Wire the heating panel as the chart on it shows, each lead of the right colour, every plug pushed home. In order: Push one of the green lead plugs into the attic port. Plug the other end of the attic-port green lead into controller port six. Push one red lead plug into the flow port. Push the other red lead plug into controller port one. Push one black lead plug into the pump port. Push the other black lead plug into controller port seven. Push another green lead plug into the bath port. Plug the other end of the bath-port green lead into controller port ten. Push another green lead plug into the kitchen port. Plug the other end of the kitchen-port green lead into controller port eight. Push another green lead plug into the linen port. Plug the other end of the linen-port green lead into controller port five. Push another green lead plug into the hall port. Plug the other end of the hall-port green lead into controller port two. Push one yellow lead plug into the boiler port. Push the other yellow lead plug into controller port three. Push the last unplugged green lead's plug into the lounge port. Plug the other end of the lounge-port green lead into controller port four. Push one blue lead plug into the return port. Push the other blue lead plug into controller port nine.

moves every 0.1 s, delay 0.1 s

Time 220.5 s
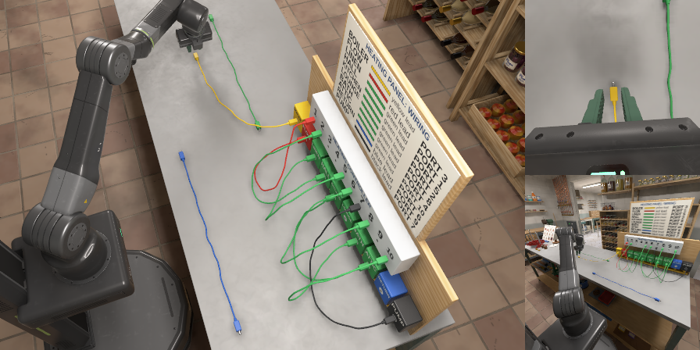C559 R442787556486591538594500534026e405702457

R501514498500501500500
R500509498
R500506498
R499503499
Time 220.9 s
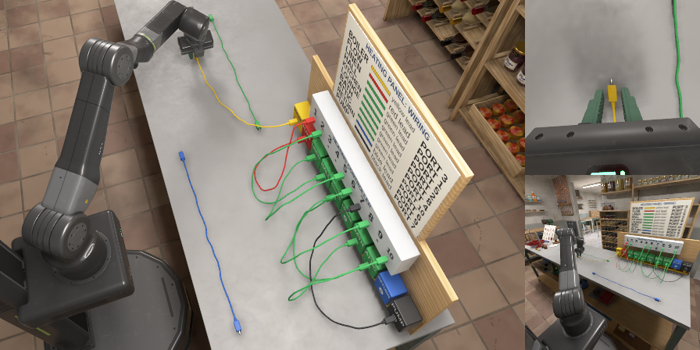C559 R442793555487591538595500533026e405704458

hold
hold
R500498498500500500474
hold
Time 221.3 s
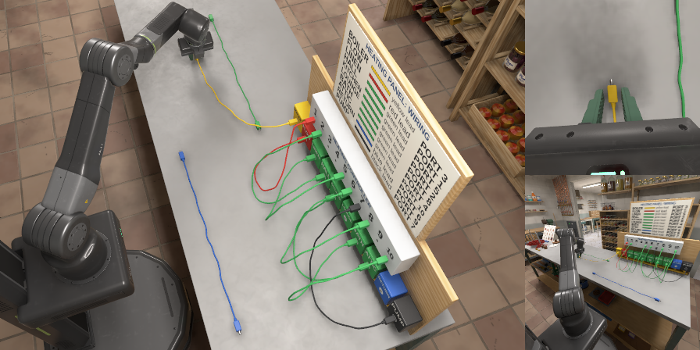C559 R442793555487591538595500533026e405704458

hold
R499499499
hold
hold
hold
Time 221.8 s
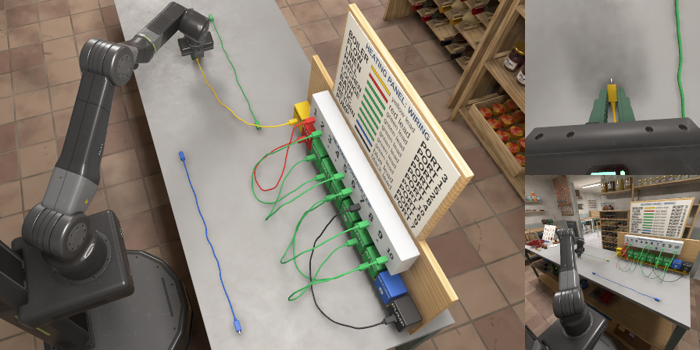C559 R442793555487591538595500533013e405704458

hold
R500486499500501500500
R500470499500502500500
R500454497500504499500
R502446493500505499500
R509450479500509500500
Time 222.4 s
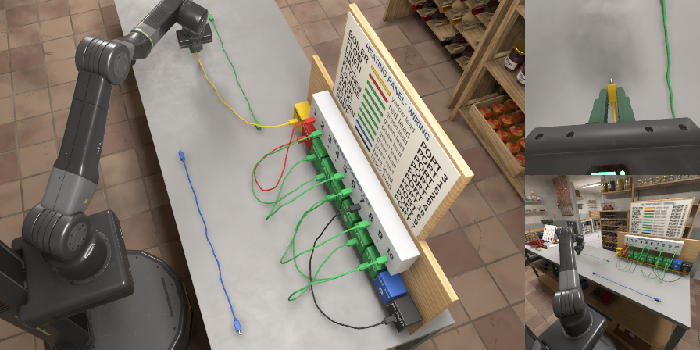C559 R442779555489591539596500528013e403697454

R519461463500513500500
R525473452500515500500
R527482447500516500500
R528486445500517500500
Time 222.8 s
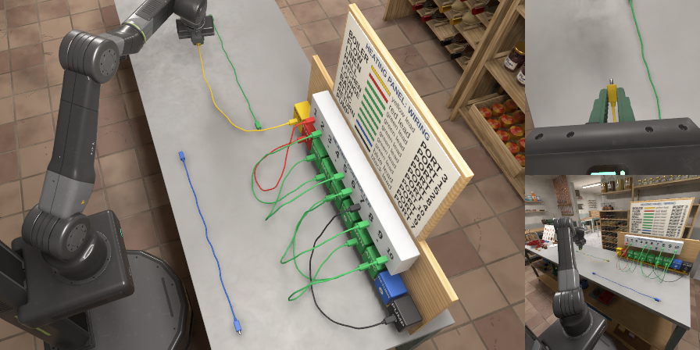C559 R451764538497591541600500509013e403681439

R528486444500517500500
R528486443499517500500
R528486444499517500500
R528486444500516500500
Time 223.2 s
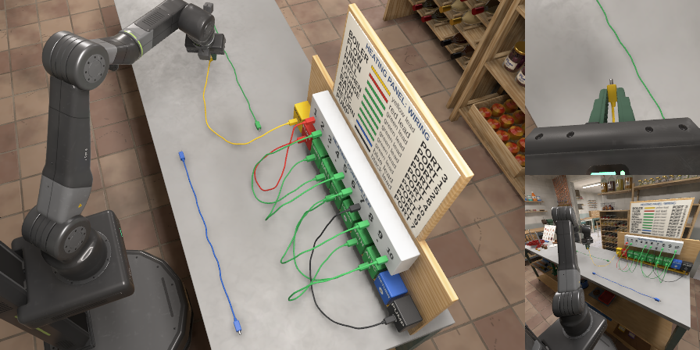C559 R464759514507591540599500483013e403670423

R528487444500516500500
R528487444499517500500
R528486444499517500500
R528486443500517500500
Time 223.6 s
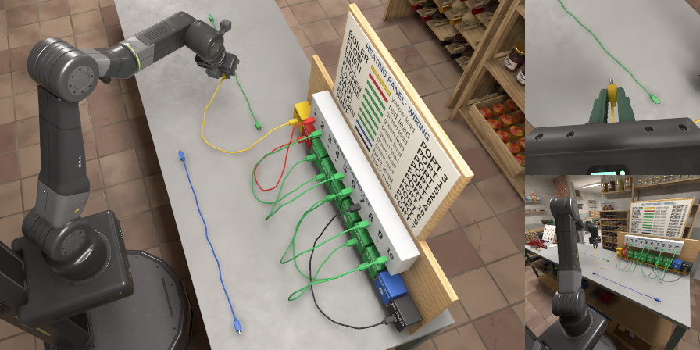C559 R476753490516591537591500459013e402663409

R528486443500517500500
R528486443499517500500
R528486444499517500500
R528487444499516499500
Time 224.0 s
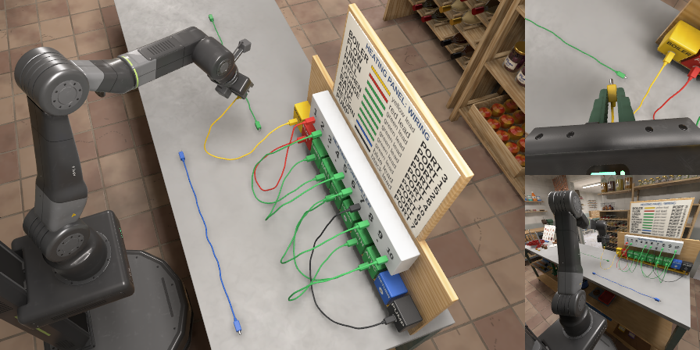C559 R489747466525591532578501437013e401660399

R528487443499516499500
R528486443500517500500
R528486443500517500500
R528487444499517500500
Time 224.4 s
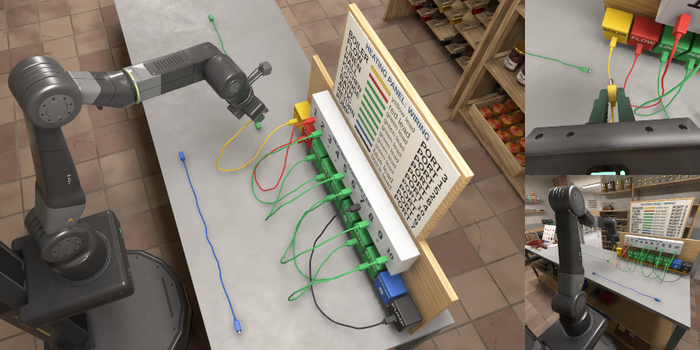C559 R503741438533591524557501418013e402658391

R529487445499517500500
R533490449500516499500
R538495458500514499500
R541503478499509500500
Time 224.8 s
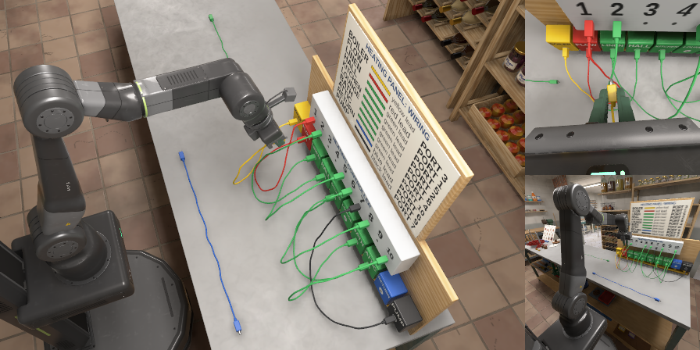C559 R515737418537591516539501408013e408660387

R540509498499504500500
R532510507
R521507507
R509502504
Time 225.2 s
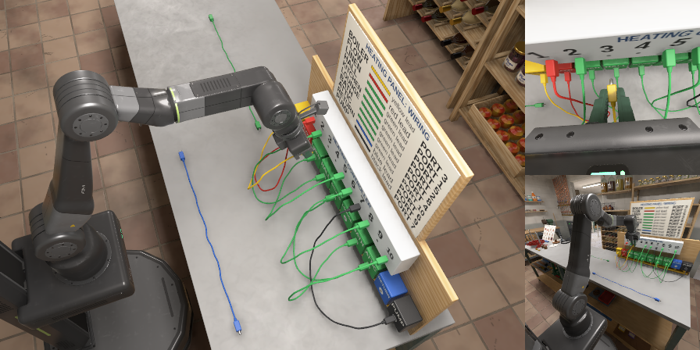C559 R532741417538592513533500406013e421666391

R502500502
hold
hold
hold
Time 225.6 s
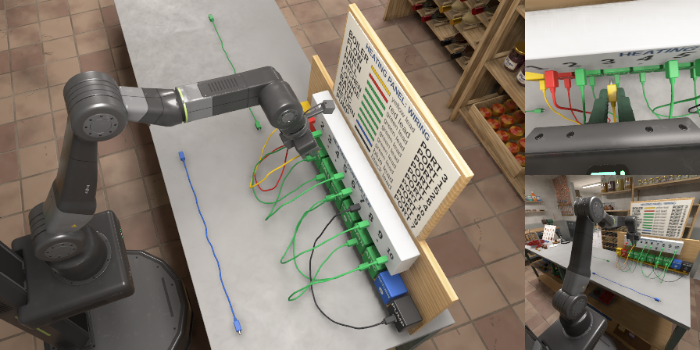C559 R533741417538591513533500406013e422666392

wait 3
R499499500
hold
hold
R504499502
R509499503
R510500503
R507500502
